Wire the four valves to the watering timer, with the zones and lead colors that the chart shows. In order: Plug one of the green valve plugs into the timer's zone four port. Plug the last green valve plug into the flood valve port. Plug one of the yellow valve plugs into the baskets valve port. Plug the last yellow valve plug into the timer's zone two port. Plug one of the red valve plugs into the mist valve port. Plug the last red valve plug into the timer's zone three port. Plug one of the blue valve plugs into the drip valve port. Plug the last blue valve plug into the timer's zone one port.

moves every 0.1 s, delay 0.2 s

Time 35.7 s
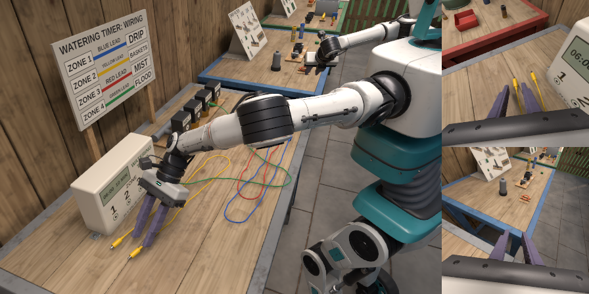C537 R600638584502568573600500497034e671579548 L446666370462578450421501561034e517570363

L496510495
L498505498500500501500
hold
L501500500
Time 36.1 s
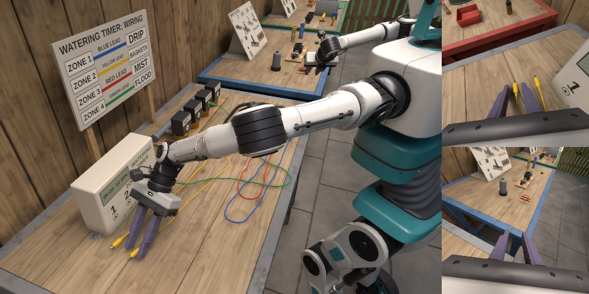C537 R600638584502568573600500497034e671579548 L443670367464578449418500558034e516574364

L500500500500500500466
L500500500
L500500500
hold
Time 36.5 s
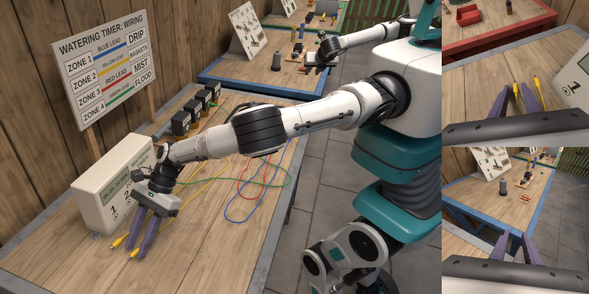C537 R600638584502568573600500497034e671579548 L443670367464578449418500558024e516574364

hold
hold
L500498500
L500490500500502500500
L500480502500504500500
